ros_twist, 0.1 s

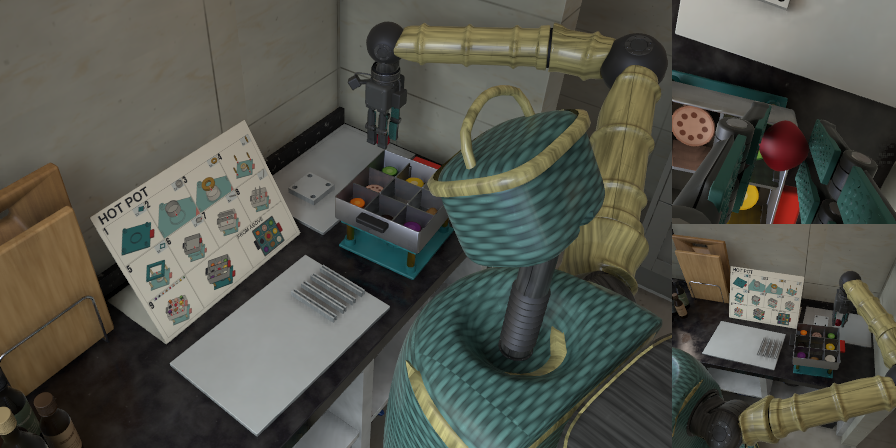R 725 -401 210, 1 -1 -100, 24 -97 1, 32. Base. Camera -230 523 1121, 58 -47 -67, -64 -77 -1

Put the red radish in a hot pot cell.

twist: {linear: {x: -0.207, y: 0.095, z: -0.002}, angular: {x: -0.03, y: 0.00, z: 0.07}}
gripper: {position: 0.022}
cmd_vel: {linear: {x: 0.000, y: 0.000}, angular: {z: 0.00}}
